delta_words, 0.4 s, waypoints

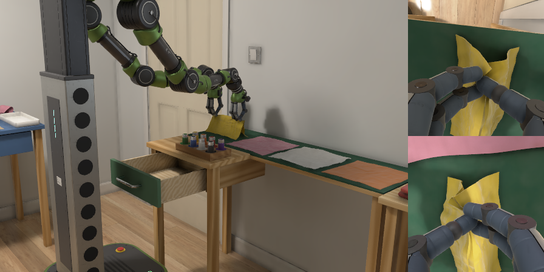R 175 457 2211, -1 100 -1, -79 -1 -61, 0, tips 0 -7 140, 12 -4 143, -12 1 143. L 57 456 2352, -1 100 -1, 76 1 65, 0, tips 0 9 141, 12 -2 142, -12 3 145. Base. Camera 1337, 0 24 97, 100 0 0

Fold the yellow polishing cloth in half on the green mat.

R right 10 up 34 away 8 tipaway 0t500518490i500485491m500486492 L right 10 up 34 away 9 tipaway 0t500480489i500512494m500520488
